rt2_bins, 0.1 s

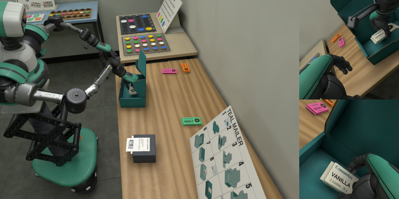R 602 25 862, 1 -1 -100, 99 -15 1, 47, tips 16 14 124, 24 77 125, 7 77 125, -10 42 56, -22 42 51. L 459 227 958, 6 1 -100, -99 13 -6, 58, tips 15 -10 124, 24 -83 125, 7 -83 126, -10 -40 67, -21 -39 60. Base. Camera 575 -952 1706, 9 71 -70, 99 -16 -3

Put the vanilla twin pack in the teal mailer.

0 129 128 120 128 128 128 168 128 128 128 128 128 128 128 128 128 128 128 128 128 128 128 128 128 128 128 128 128 102 128 128 128 128 128 128 128 128 128 128 128 128 128 128 128 128 128 128
